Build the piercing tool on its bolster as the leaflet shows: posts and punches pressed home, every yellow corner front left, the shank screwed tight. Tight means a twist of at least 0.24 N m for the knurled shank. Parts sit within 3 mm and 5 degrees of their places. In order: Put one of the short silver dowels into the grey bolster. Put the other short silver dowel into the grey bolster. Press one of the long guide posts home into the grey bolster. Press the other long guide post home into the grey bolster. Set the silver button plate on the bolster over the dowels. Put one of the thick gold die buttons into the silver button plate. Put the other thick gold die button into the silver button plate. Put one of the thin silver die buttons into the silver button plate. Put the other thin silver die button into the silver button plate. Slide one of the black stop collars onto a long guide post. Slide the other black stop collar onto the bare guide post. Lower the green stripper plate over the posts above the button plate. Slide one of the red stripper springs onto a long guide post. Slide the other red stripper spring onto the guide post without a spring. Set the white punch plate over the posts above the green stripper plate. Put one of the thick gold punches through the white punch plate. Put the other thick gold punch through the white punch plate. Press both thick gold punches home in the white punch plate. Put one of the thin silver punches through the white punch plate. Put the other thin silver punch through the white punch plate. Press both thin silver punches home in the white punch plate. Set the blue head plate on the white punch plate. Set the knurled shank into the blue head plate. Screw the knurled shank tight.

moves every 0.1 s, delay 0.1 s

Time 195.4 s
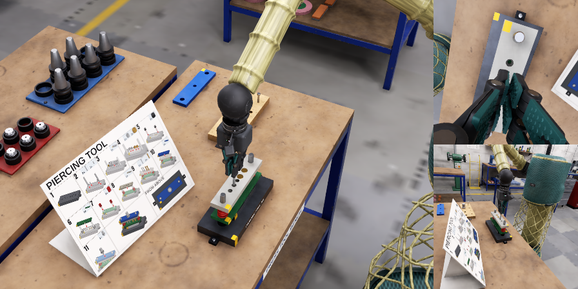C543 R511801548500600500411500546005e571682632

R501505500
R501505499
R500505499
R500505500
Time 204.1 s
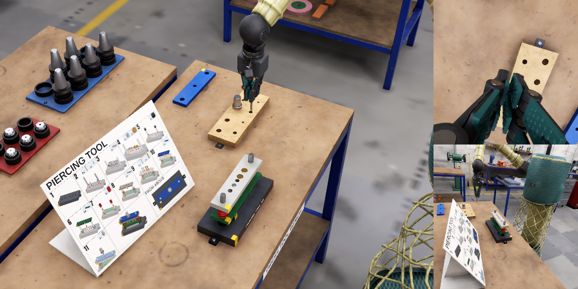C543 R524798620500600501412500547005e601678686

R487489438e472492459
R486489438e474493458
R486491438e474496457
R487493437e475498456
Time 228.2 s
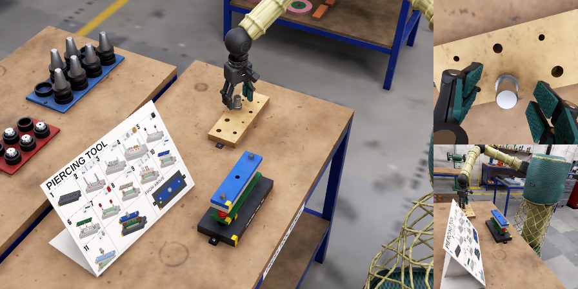C543 R516833661500600500415500447069e605712709

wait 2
R500500500
hold
R499500499
hold
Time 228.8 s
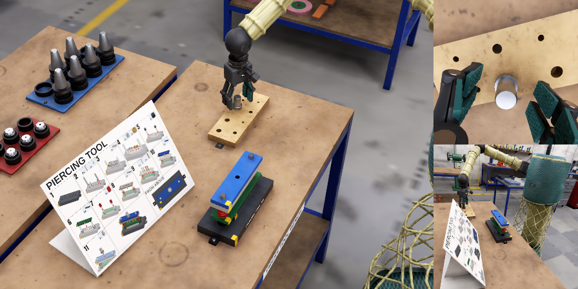C543 R516833661500600500415500447069e605712709

hold
hold
R501500500500499500460
R501500500500499500460
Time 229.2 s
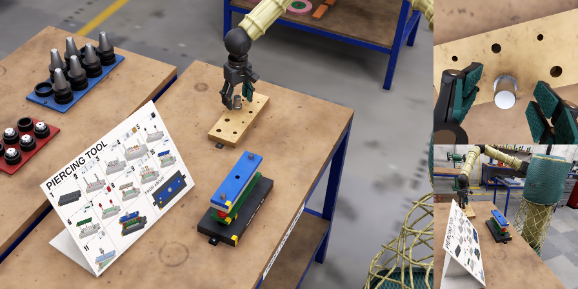C543 R515833661500600500415500447069e605712709

R500499500500500500460
R500499500500500500460
R500499499500500500470
hold
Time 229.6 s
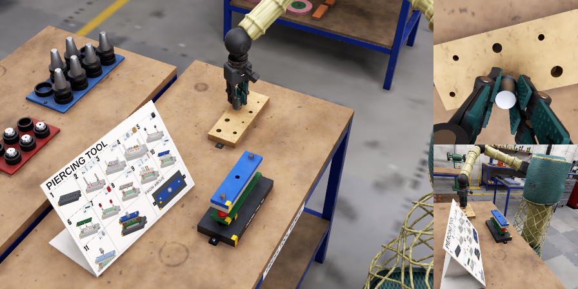C543 R515833661500600500416500446022e605712709

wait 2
R501497499
R501491499
R500481500
R500470500
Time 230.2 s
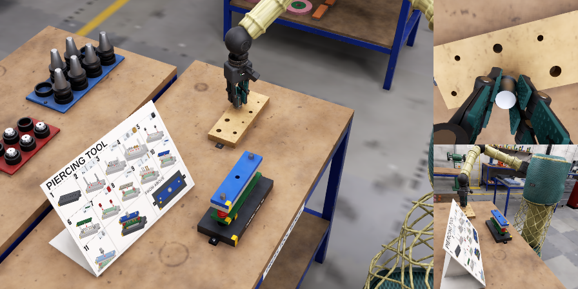C543 R516829661500600500416500446022e606710710

R500463491e508485500
R499461477e502483495
R498463462500499500500e494480487
R498466451e487479480
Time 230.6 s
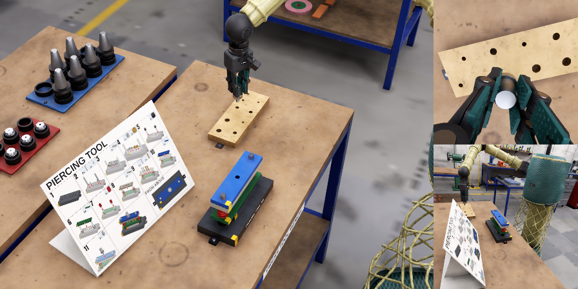C543 R515814653500600500416500446022e607702707

R499470444500498500500e483480476
R499473441e480481473
R499477440500499500500e478484471
R498480440500498500500
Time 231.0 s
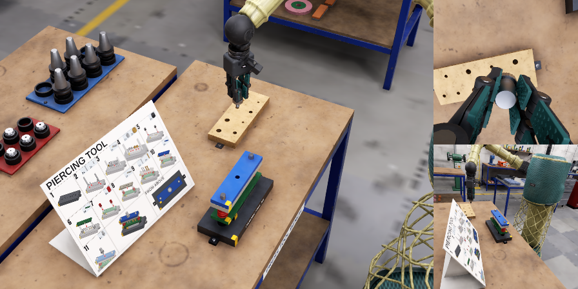C543 R515802628500600500417500444022e599694696

R498482440
R498483439499498500500e477487465
R499485437e477491464
R499488438500499500500e477492462
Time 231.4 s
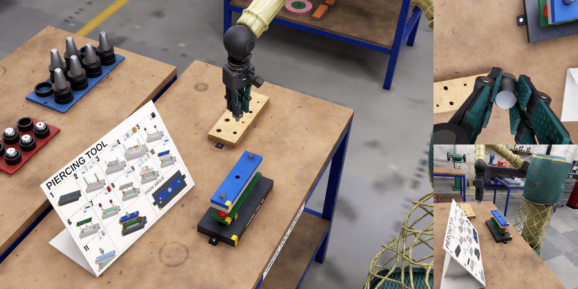C543 R514796605500600500418500442022e592689684

R498490438500498500500e477492459
R498491438e478493458
R499494439499498500500e479496458
R499497442e480499459
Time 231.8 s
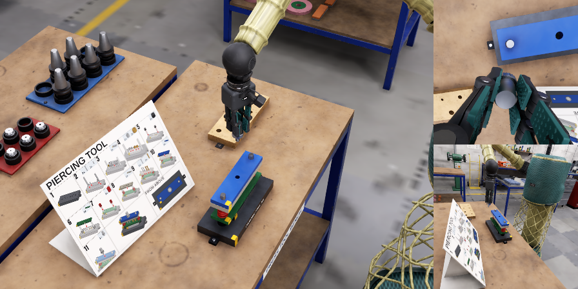C543 R514792578500600500420501441022e582685666

R499501449e482501462
R499504456500499501500e485503466
R500509466
R500514478499499500500
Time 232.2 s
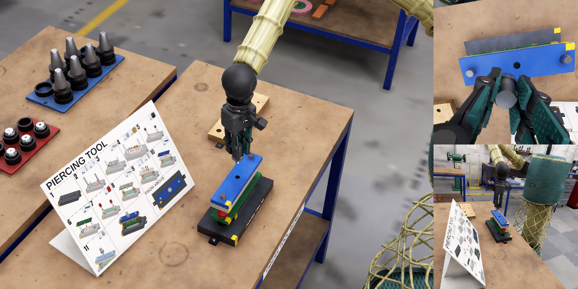C543 R513794557500600501421500439022e574685649

R500514489
R500511497
R500506500
hold
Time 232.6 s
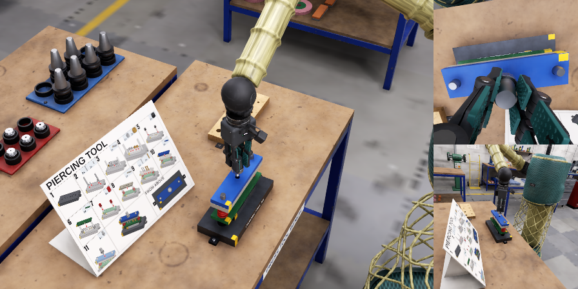C543 R513799553500600500421500439022e570689643

hold
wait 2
R500500500
R501501499
R501502499
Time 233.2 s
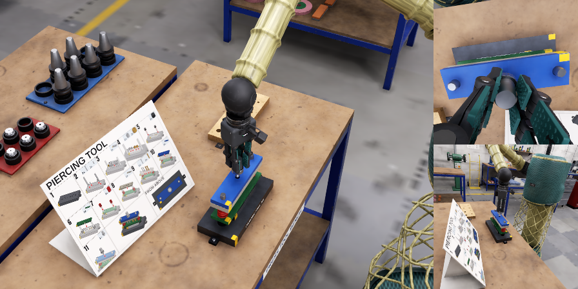C543 R513800552500600500421500439022e570689643

R500502500
R500503500
R501504500
R501505500
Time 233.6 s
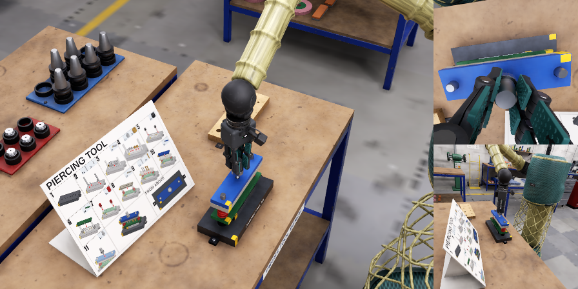C543 R513801552500600500421500439022e570689643

R500505500
R500505500
R500504499
R500502499
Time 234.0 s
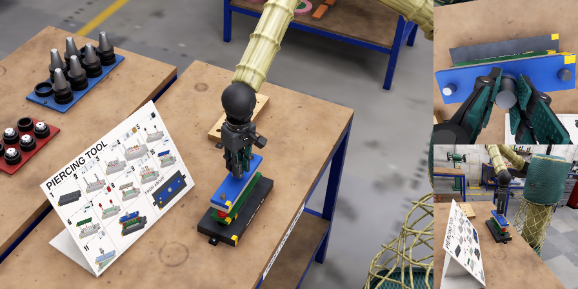C543 R513804553500600500421500439022e569690642

R500502499
hold
hold
R500502499500523500500e501495494
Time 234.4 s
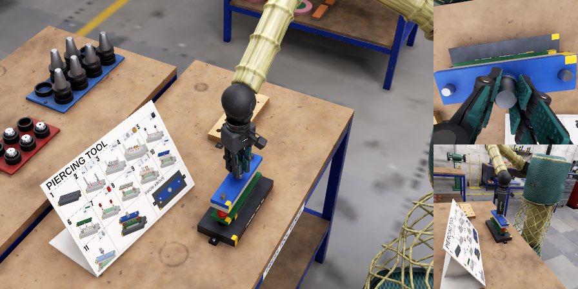C543 R513804553500600500421500439022e569690642

R500502499501545500500
R500502499501555501500e505480480
R500502499501556500500
R500502499501557500500
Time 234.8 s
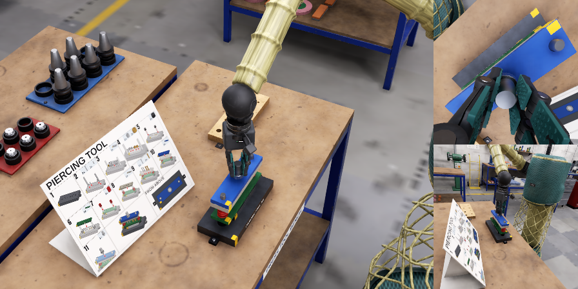C543 R513804553500600500400500498022e571685638

R500502499501557500500e508477472
R500502499501558500500
R500502499501558500500
R500502499501557500500e511479466
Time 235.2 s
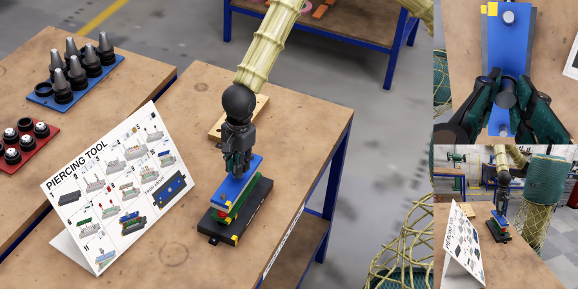C543 R513804553500600499442501581022e575673623

R500502499501557501500
R500501499501556500500
R500501499501557500500e512484461
R500501499501557500500
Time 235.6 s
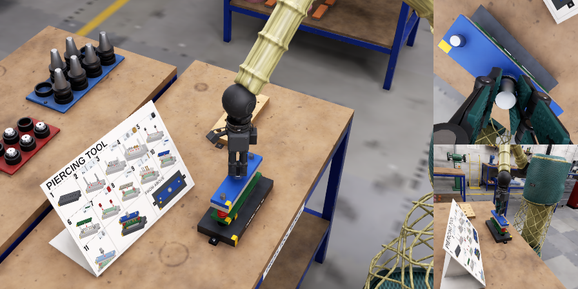C543 R513805553500600499512501599022e579666612

R500501499501557500500
R500501499501557500500e513490456
R500501498501556500500
R499501498501552500500
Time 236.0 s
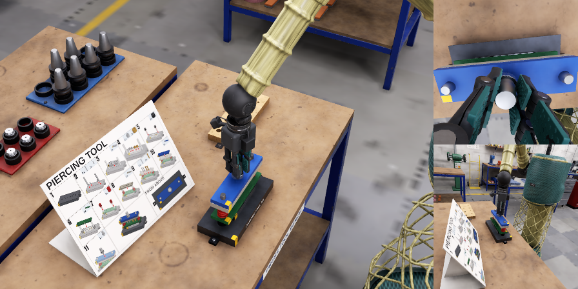C543 R513805553500600499583500556022e585661595

R499501498501546500500e509498468
R499501498501544500500e505500484
R499501499500544500500e501501494
R499501499500543500500e500501498
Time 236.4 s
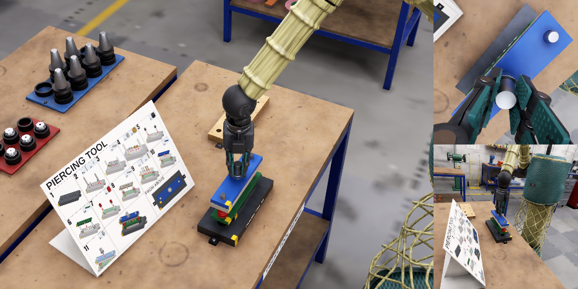C543 R513805553500600500599500488022e589659583

R499500499500530500500
R499500498500512500500e500501499
hold
hold
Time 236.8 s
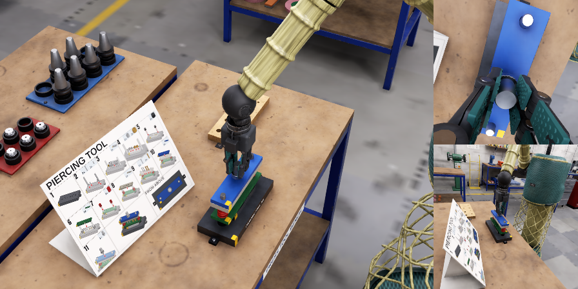C543 R513805553500600500589500454022e589660581

R500499500500500500500
hold
hold
hold
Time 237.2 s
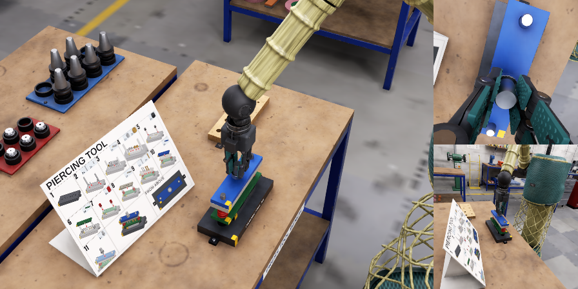C543 R513805553500600500589500454022e589659581

hold
R500500499500499500523
hold
R500500500500500500500
hold
